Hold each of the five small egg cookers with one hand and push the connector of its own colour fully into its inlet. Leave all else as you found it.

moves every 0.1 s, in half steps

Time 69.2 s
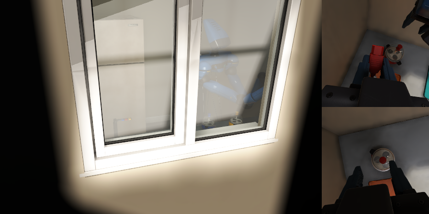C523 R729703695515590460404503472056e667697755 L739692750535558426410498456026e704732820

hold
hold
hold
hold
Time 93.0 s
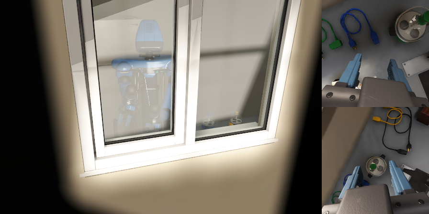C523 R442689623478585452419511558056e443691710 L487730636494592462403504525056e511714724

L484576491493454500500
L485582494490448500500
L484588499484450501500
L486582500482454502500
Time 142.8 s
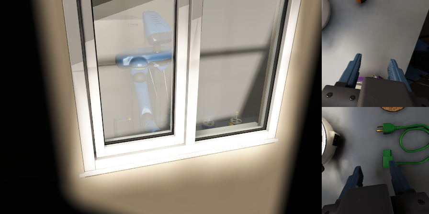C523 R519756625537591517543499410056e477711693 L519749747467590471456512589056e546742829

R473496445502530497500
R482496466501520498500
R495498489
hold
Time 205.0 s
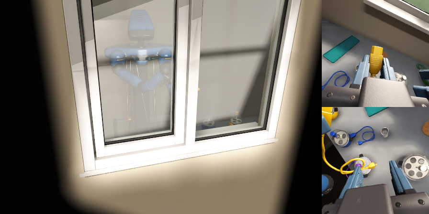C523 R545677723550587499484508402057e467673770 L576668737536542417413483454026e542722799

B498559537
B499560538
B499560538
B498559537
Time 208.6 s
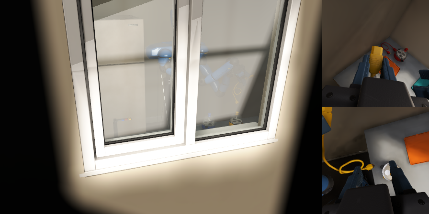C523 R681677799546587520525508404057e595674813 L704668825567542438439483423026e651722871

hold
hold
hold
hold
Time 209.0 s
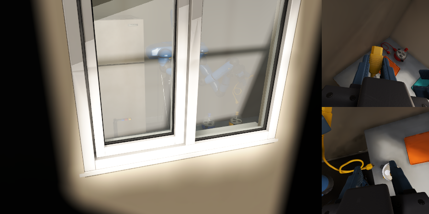C523 R681677799546587520525508404057e595674813 L704668825567542438439483423026e651722871

hold
hold
hold
R497530491498504503500 L498532506509506501500
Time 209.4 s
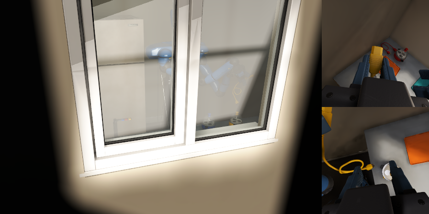C523 R681677799546587519525508403057e595674813 L704669825566542438438484423026e651722871

R492564480498510506500 L496568512519512501500
R487590474496514509500 L494596520525516503500
R482604470495514511500 L486610524529518503500
R476610471495514511500 L479616530528522505500
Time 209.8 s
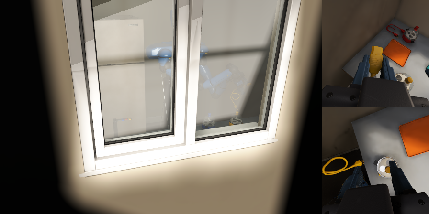C523 R678698793541590512515507401057e592684814 L701691830557556440429497430026e643730881

R470610469494516513500 L471614528527524507500
R466608472494516513500 L456606521524528507500
R462604474492514512500 L441594505523532506500
R464590478493510510500 L422566475517538504500
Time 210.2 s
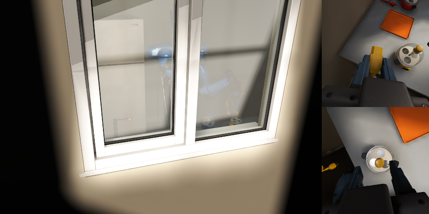C523 R671722787533594503503502400057e585697816 L691713832541568439415505448026e629738892

R470570484494508508500 L408536451512542501500
R482538490 L413518447507538500500
R494512498499502502500 L428512457504530501500
L459506479502518501500
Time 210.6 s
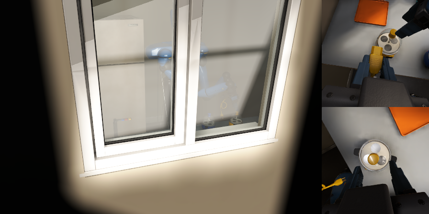C523 R668729785531595500500500400057e582703817 L673718822524572435404507472026e623739891

hold
hold
L500498500
hold
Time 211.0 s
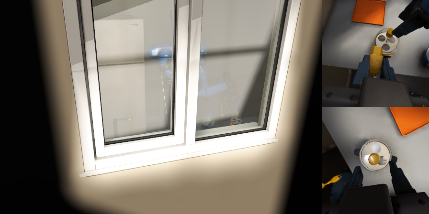C523 R668729785531595500500500400057e582703817 L673718822523572434404507473026e623739891

hold
L500498500
hold
hold
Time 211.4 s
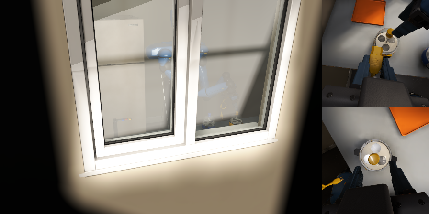C523 R668729785531595500500500400057e582703817 L673718822523572434404507473026e623739891

hold
hold
hold
hold
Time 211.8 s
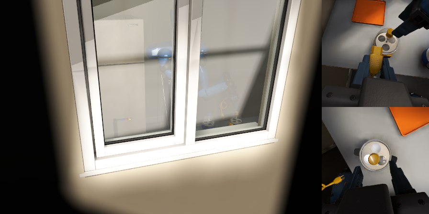C523 R668729785531595500500500400057e582703817 L673718822523572434404507473026e623739891

hold
hold
hold
hold
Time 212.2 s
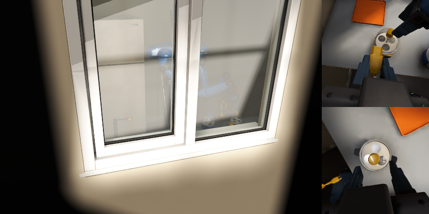C523 R668729785531595500500500400057e582703817 L673718822523572434404507473026e623739891

hold
hold
hold
hold
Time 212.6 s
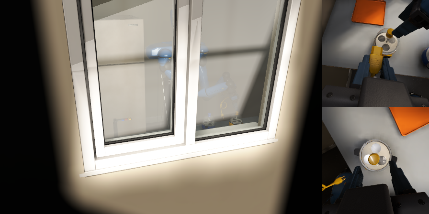C523 R668729785531595500500500400057e582703817 L673718822523572434404507473026e623739891

hold
hold
hold
hold
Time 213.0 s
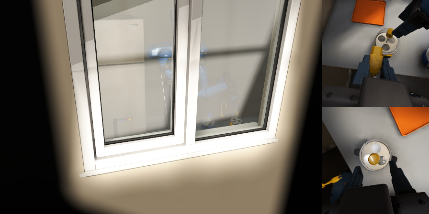C523 R668729785531595500500500400057e582703817 L673718822523572434404507473026e623739891

hold
hold
hold
hold
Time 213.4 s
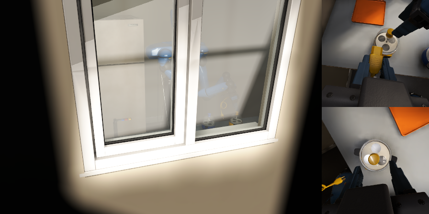C523 R668729785531595500500500400057e582703817 L673718822523572434404507473026e623739891

hold
hold
hold
hold
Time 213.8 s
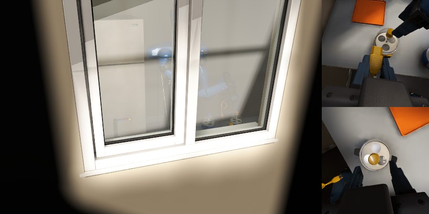C523 R668729785531595500500500400057e582703817 L673718822523572434404507473026e623739891

hold
hold
R502502501 L500504500
R509520504 L504530491505502503500
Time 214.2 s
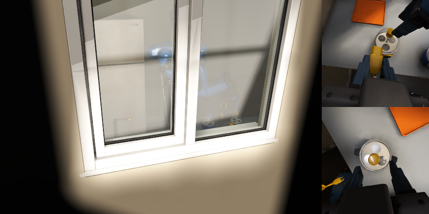C523 R668730785531595500500500400057e582703817 L673719821523572435404507473026e622739892

R518540505500500500490 L508560481509502508500
R519550504 L510588478512500511500
R518546503 L508604479515500510500
R512532501 L501596484513502509500
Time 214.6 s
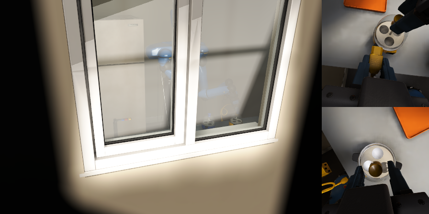C523 R672740786530595500500500400047e583702818 L675739816516580442403501475026e619740893

R504518501498500499460 L498576492510502507500
R502508501498500499460 L497542498
R501502503500500500467
R500500500
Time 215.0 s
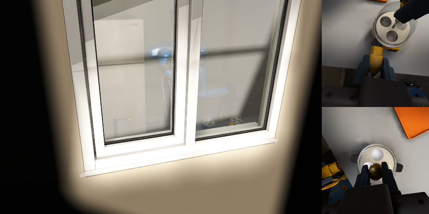C523 R673742786531595500500500400026e583702818 L675747816514581444403500475026e617741895

L500498500502500501500
R500504500
R500508500
R500510500
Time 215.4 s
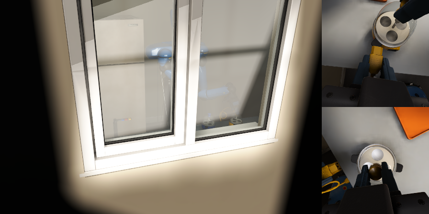C523 R673742786531595500500500400026e583702818 L675746816514582444403500475026e617741895

hold
hold
hold
hold
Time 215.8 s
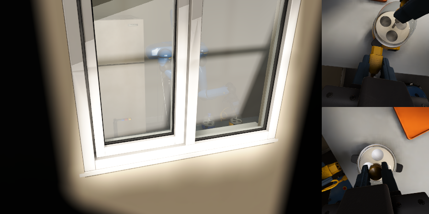C523 R673742786531595500500500400026e583702818 L675746816514582444403500475026e617741895

L503500499
hold
hold
hold
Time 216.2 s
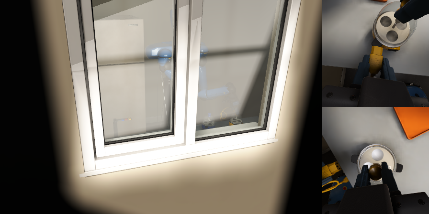C523 R673742786531595500500500400026e583702818 L675746816514582444403500475026e617741895

hold
hold
hold
hold
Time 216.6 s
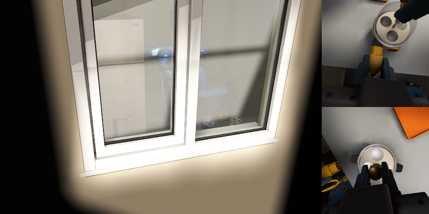C523 R673742786531595500500500400026e583702818 L675746816514582444403500475026e617741895

hold
hold
hold
hold
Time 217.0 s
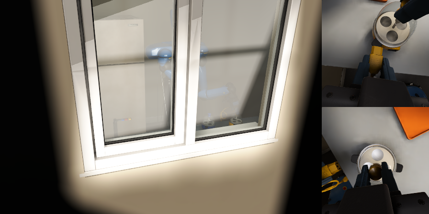C523 R673742786531595500500500400026e583702818 L675746816514582444403500475026e617741895

hold
hold
hold
hold
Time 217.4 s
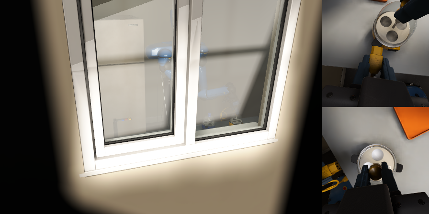C523 R673742786531595500500500400026e583702818 L675746816514582444403500475026e617741895

hold
hold
R500516500 L485532494500496500500
R500522500 L468564490500494500500
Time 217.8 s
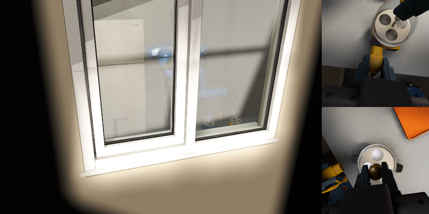C523 R673742786531595500500500400026e583702818 L672751815515582445404500474026e616741896

R500528500 L456578486
R500532500 L453574484500498500500
L461558483
L471540482
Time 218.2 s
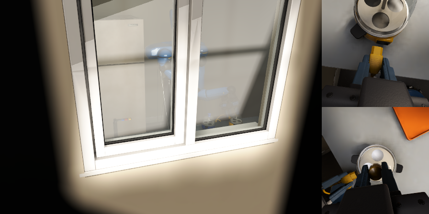C523 R673742786532595499500499400026e583703818 L663765812517582445404501472026e607742903

L484524481
L496512485
L502506490
hold
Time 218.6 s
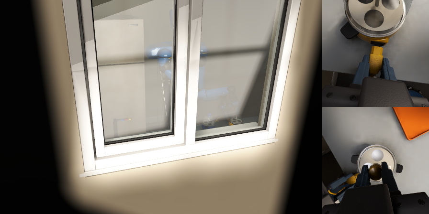C523 R673742786532595499500499400026e583703818 L661767809516582445404501472026e607742904

hold
hold
hold
hold
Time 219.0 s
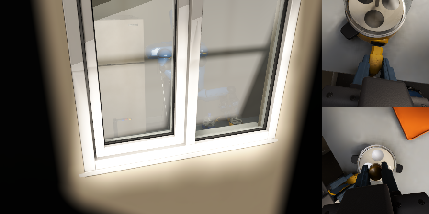C523 R673742786532595499500499400026e583703818 L661767809516582445404501472026e607742904

L505504496
hold
hold
hold
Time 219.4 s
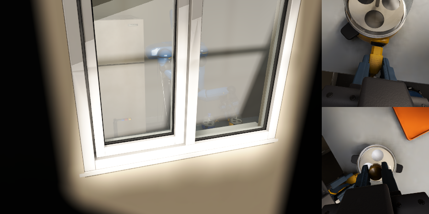C523 R673742786532595499500499400026e583703818 L661767809516582445404501472026e607742903

hold
hold
hold
hold
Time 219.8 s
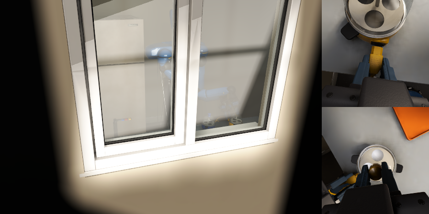C523 R673742786532595499500499400026e583703818 L661767809516582445404501472026e607742903

hold
hold
hold
hold
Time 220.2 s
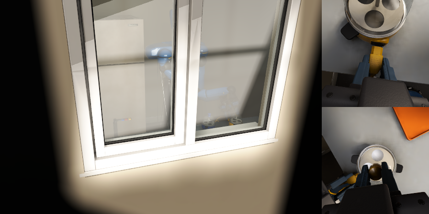C523 R673742786532595499500499400026e583703818 L661767809516582445404501472026e607742903

hold
hold
hold
hold
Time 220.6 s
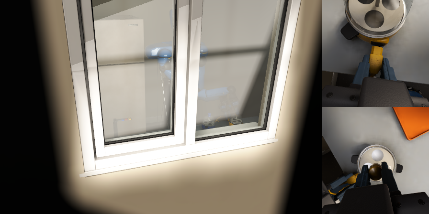C523 R673742786532595499500499400026e583703818 L661767809516582445404501472026e607742903

L507502490
R499534502 L509502480
R499534502502500504500 L509502477
L509502480
